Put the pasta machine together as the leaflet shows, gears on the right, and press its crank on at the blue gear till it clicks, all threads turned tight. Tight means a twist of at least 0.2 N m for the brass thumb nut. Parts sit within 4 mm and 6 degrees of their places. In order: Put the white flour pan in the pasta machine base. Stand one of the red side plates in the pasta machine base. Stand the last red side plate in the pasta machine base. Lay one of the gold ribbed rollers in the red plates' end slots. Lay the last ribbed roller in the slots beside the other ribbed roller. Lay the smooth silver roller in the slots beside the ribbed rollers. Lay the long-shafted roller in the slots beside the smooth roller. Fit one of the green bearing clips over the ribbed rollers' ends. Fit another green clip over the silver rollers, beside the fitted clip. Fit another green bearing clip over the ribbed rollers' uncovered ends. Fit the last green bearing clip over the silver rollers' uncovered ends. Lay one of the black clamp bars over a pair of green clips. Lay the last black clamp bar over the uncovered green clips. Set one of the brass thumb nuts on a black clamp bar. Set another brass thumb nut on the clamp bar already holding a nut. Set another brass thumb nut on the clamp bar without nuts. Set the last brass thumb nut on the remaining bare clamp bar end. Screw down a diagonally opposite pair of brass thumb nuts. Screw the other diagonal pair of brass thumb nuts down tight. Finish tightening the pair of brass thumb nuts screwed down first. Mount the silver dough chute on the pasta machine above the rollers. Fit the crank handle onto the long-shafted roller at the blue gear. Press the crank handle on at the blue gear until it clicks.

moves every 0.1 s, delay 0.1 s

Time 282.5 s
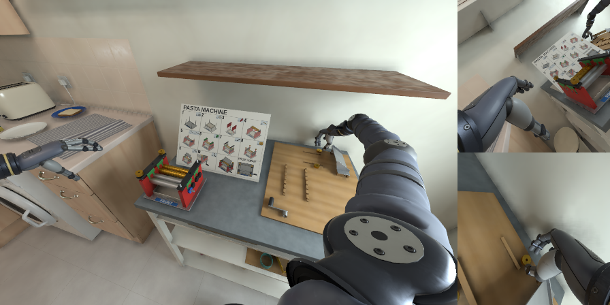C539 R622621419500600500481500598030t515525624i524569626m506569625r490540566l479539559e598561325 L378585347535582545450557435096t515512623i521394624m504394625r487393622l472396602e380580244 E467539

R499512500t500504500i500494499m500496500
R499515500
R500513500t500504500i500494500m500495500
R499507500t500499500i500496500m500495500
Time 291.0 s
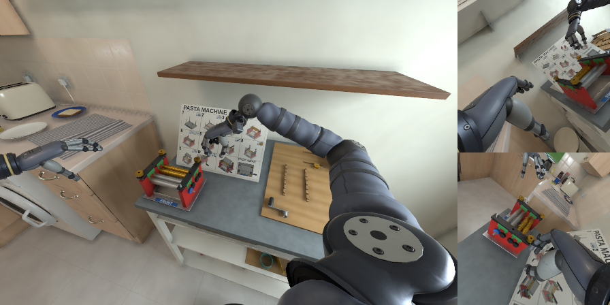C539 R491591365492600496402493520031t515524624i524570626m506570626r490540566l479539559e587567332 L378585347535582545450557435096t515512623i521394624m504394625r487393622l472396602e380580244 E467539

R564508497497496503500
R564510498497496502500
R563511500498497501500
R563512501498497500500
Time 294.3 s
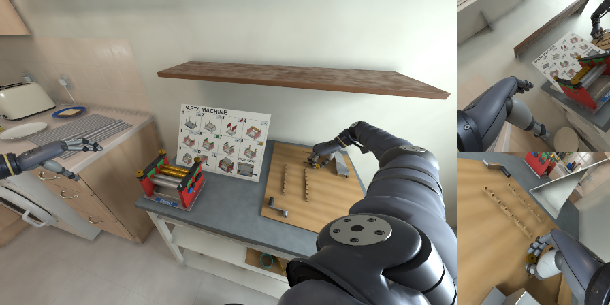C539 R605627388500600500401500510021t515527625i524561626m506563626r490540566l479539559e604561319 L378585347535582545450557435096t515512623i521394624m504394625r487393622l472396602e380580244 E467539

Rt501512497m500495498l501500497
Ri499495498m500494498r500500497l501500497
Rt501510497r500500497
R500499500r500500497l500500498
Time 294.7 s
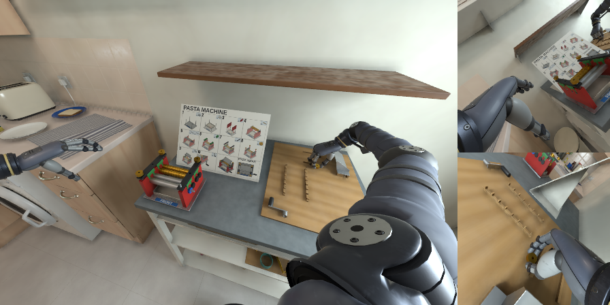C539 R605628388500600500401500510018t515529624i524562625m506563625r490540562l479539556e603561319 L378585347535582545450557435096t515512623i521394624m504394625r487393622l472396602e380580244 E467539

R500494500
R499487500i499496499r500501497l500501498
R493483497
R485483494500499500500
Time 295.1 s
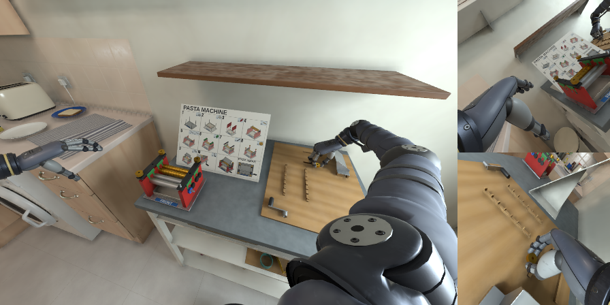C539 R605625388500600500401500510018t515529624i524562625m506563626r490540559l479539554e604560318 L378585347535582545450557435096t515512623i521394624m504394625r487393622l472396602e380580244 E467539

R474483489500498499500r499501498l500501499
R463482485500497499500
R453482480500496499500
R447482478500496499500t501512497i499494498r500501499l500501499
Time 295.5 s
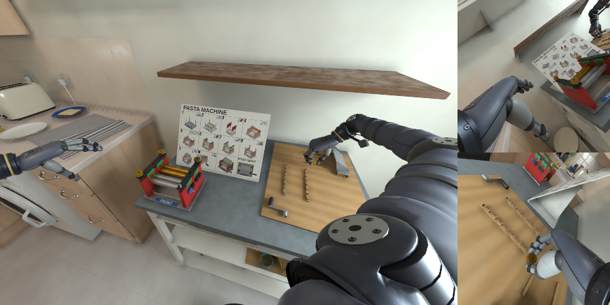C539 R595618384502600500400502508019t515529624i524562625m506563626r490542557l479541552e610550311 L378585347535582545450557435096t515512623i521394624m504394625r487393622l472396602e380580244 E467539

R444482477500496499500t501514496m499493497
R443483477500495500500m499492497r500501499e505491489
R443484478500495500500
R443484479500496500500
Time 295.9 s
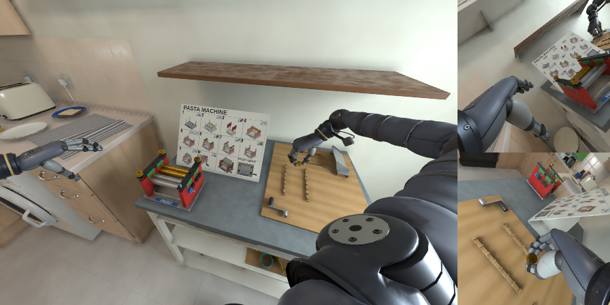C539 R571610374504600500400504501018t515530624i524562625m506563625r490542556l478542551e613542305 L378585347535582545450557435096t515512623i521394624m504394625r487393622l472396602e380580244 E467539

R443484479500496500500
R442484479500495501500t501512497m500494498
R442484479500495501500t501510498i500496499
R442485480500496501500
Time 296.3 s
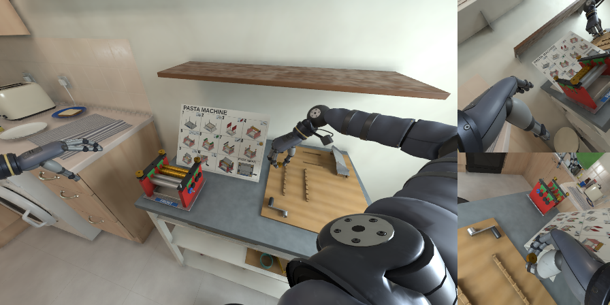C539 R546603365504600501400504494018t515530624i524562625m506563626r490543556l478542551e612543306 L378585347535582545450557435096t515512623i521394624m504394625r487393622l472396602e380580244 E467539

R443485481500496501500
R443485481499495501500i499496499
R442484481499495502500
R441485482500496502500
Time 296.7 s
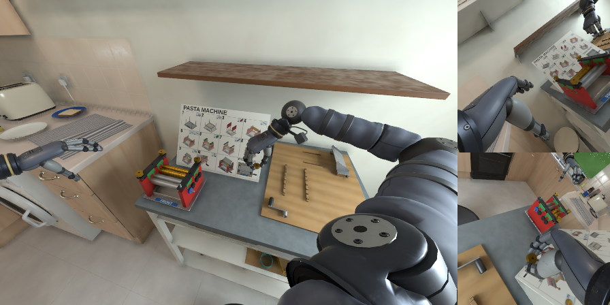C539 R521597357504600501401504487018t515529624i524562625m506563626r490543556l478542551e606555317 L378585347535582545450557435096t515512623i521394624m504394625r487393622l472396602e380580244 E467539

R442487482500496502500
R441489481500496502500
R441493480500496502500e451519529
R441497481500496502500e447513526
